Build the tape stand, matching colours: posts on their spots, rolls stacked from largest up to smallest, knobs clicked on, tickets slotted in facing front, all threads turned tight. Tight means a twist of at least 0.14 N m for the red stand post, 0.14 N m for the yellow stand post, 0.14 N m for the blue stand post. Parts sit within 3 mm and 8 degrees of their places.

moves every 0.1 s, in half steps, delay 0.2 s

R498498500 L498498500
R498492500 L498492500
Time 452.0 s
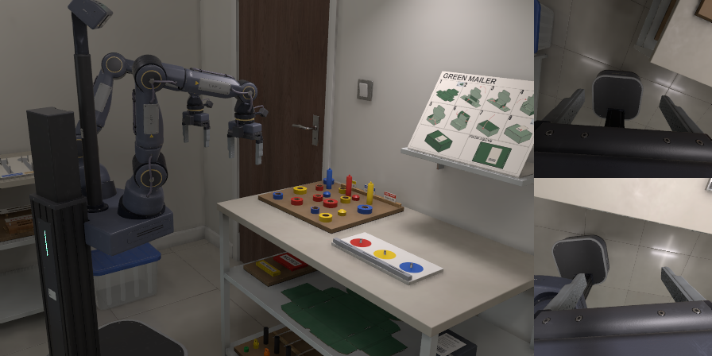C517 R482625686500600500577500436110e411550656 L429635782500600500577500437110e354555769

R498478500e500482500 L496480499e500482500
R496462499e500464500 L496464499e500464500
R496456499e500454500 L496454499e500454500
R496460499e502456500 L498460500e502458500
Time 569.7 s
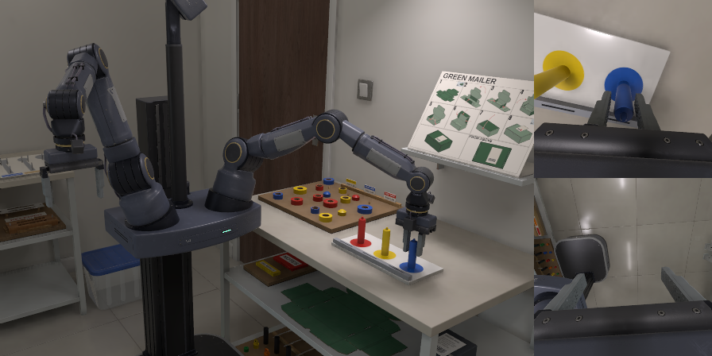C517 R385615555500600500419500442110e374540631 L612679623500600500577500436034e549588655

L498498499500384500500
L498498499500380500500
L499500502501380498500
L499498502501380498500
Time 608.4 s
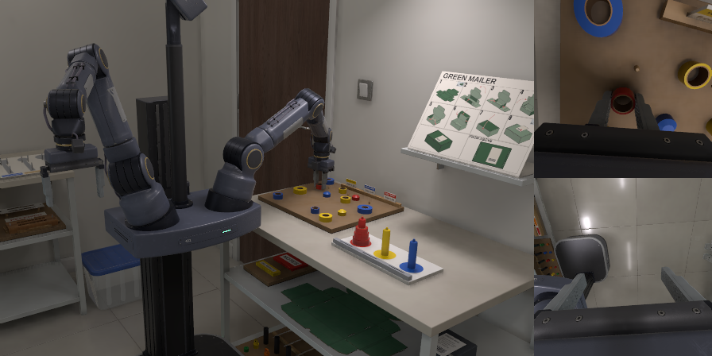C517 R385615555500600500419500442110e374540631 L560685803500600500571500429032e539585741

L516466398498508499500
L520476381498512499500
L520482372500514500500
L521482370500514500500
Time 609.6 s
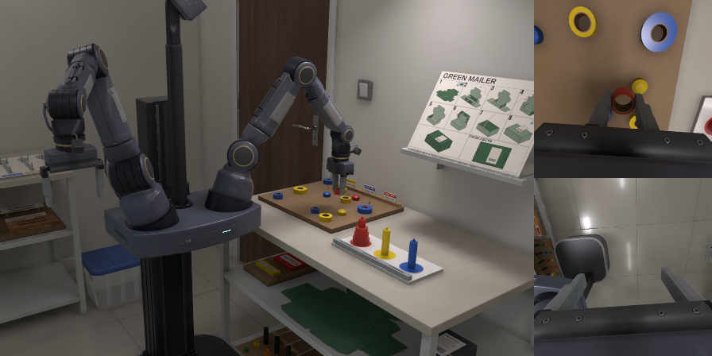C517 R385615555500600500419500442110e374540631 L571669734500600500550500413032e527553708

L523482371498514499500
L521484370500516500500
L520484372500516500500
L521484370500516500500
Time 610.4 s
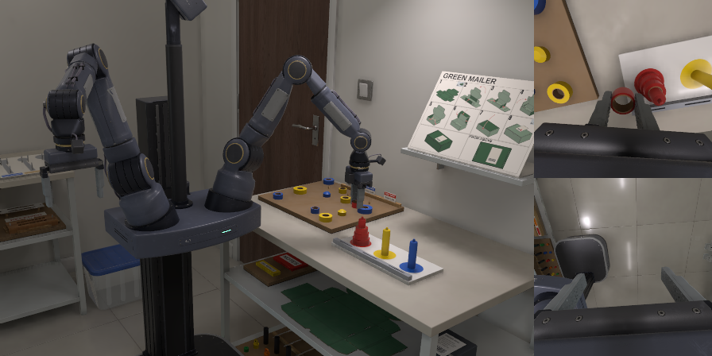C517 R385615555500600500419500442110e374540631 L579664678500600500530500405032e526550692

L505502464
L502500488
hold
hold
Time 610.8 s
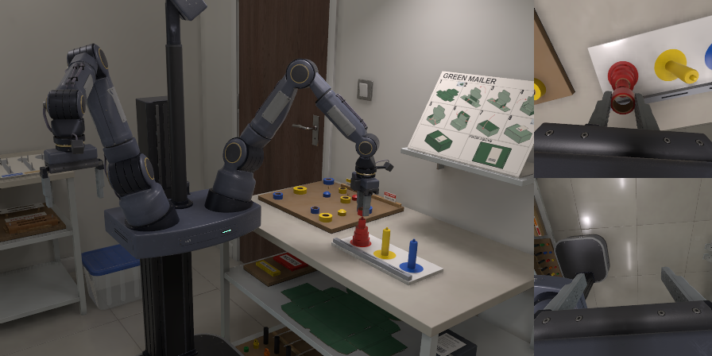C517 R385615555500600500419500442110e374540631 L581664668500600501528501404032e528552687

hold
hold
L499500504
L498500506
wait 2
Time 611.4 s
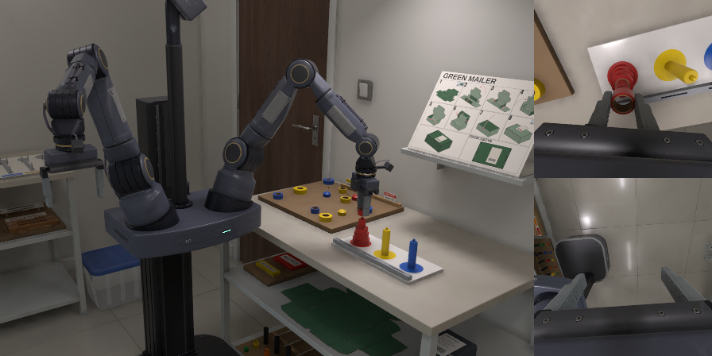C517 R385615555500600500419500442110e374540631 L581664668500600500528500404032e528552687

hold
L500510500
L500524500
L498532499
L498534501
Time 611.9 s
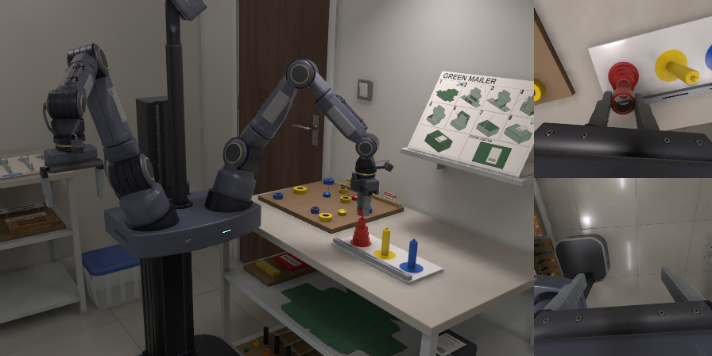C517 R385615555500600500419500442110e374540631 L581665668500600500528500404032e528552687

L498536501
L498536501
L498526501
hold
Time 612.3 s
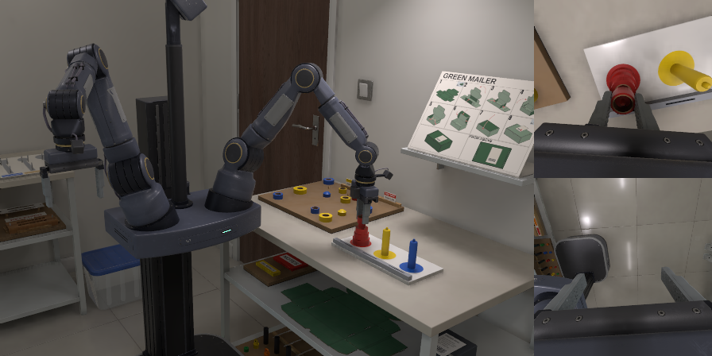C517 R385615555500600500419500442110e374540631 L581672668500600500528500404032e532555684

hold
hold
L499498502500500500512
hold
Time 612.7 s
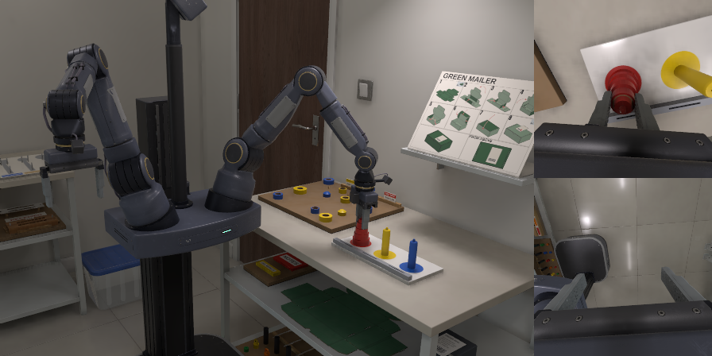C517 R385615555500600500419500442110e374540631 L581676668500600500529500404032e534557683

hold
hold
hold
hold
L497482503
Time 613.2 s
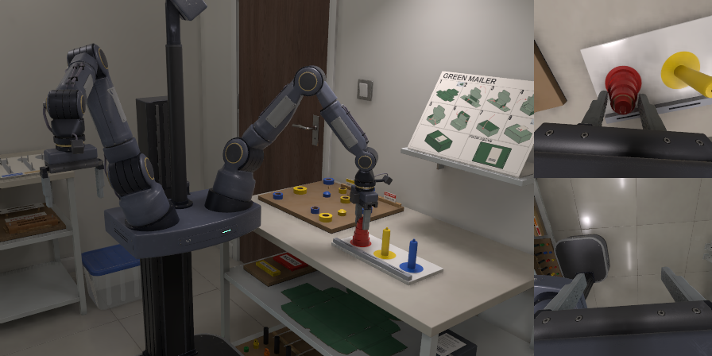C517 R385615555500600500419500442110e374540631 L581676668500600500529500404044e534557683

L496454507
L492432520
L486428538
L478446564497498503528
L468476593496496507500
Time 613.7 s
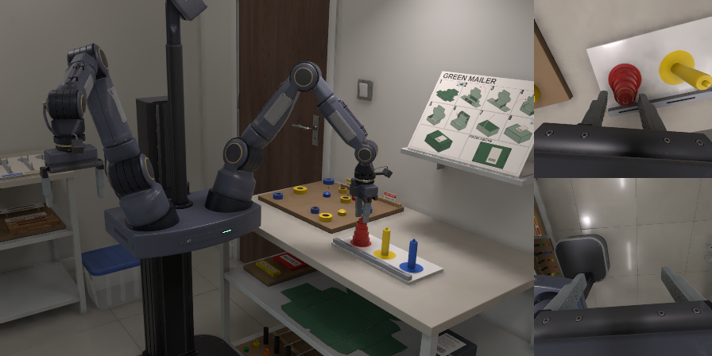C517 R385615555500600500419500442110e374540631 L580668670500600500528500404044e529553687

L459502613495494509500
L457516621495492511500
L456518625494492513500
L453520626494492513500
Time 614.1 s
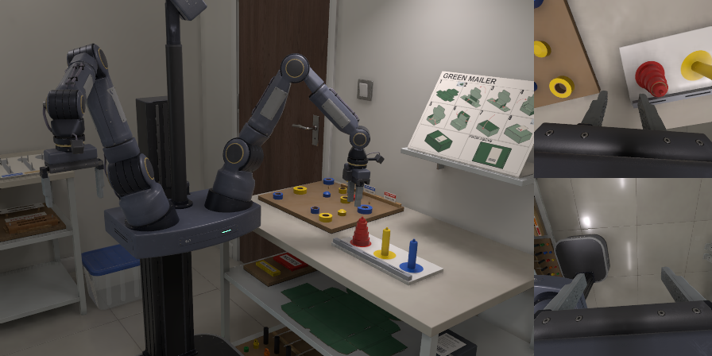C517 R385615555500600500419500442110e374540631 L575662687497600498531499405048e522548697

L455520622495492511500
L454520624495492511500
L455520626494492513500
L456520625494494513500
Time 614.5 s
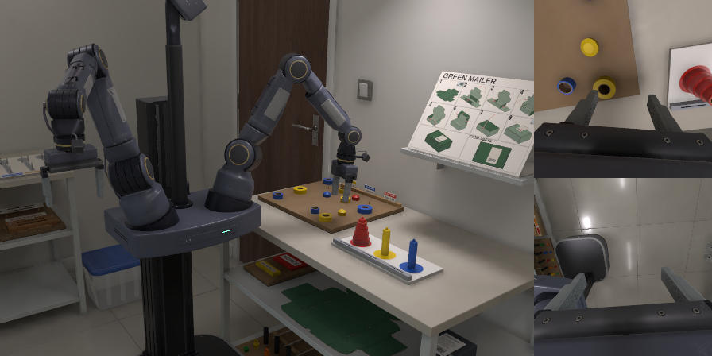C517 R385615555500600500419500442110e374540631 L566666712489599493536497407072e523549703

L456520625496494513500
L455520622497494511500
L455518622497492511500
L454518624496492513500
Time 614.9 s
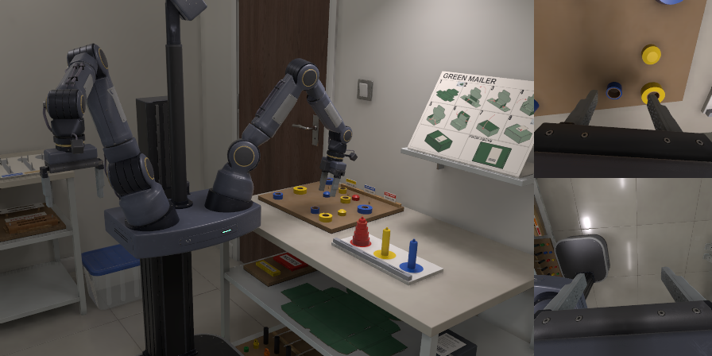C517 R385615555500600500419500442110e374540631 L557670738480597488541497409072e531556709

L454520624496492513500
L455520622497494511500
L455518622497494511500
L457518621497494511500
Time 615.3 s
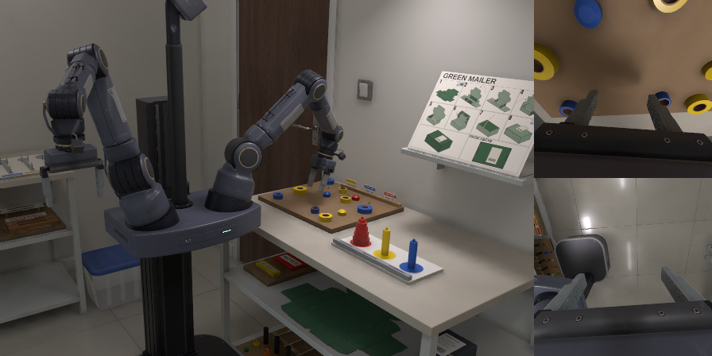C517 R385615555500600500419500442110e374540631 L549674763472595483547498412072e539567721

L462518605497494510500
L469514582
L479508554
L491502522
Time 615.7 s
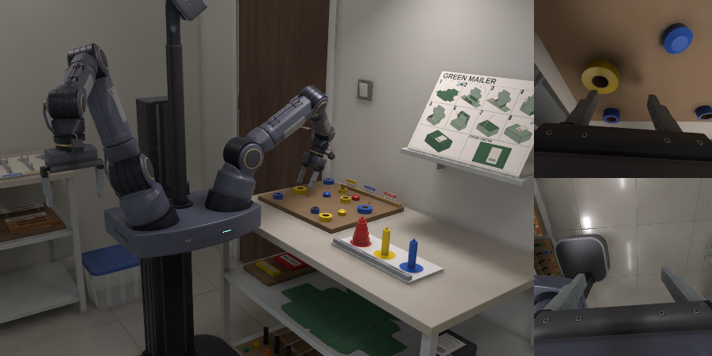C517 R385615555500600500419500442110e374540631 L540678788466592479551499414072e541583737

hold
hold
hold
hold
